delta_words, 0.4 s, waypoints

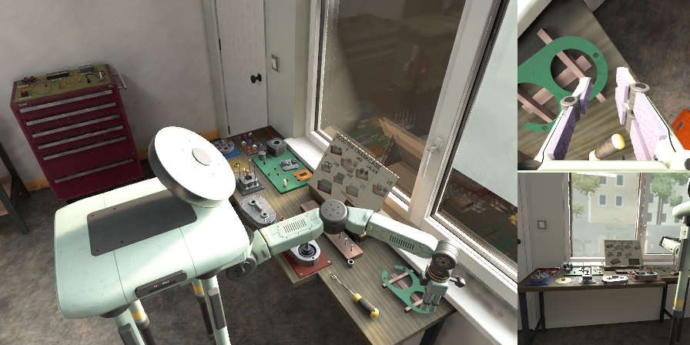R 536 1134 730, 0 100 0, -21 0 -98, 30. Base. Camera 1209, -3 60 80, 100 4 0

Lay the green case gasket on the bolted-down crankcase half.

R down 48 away 3 tipaway 0 close 4 B500500500
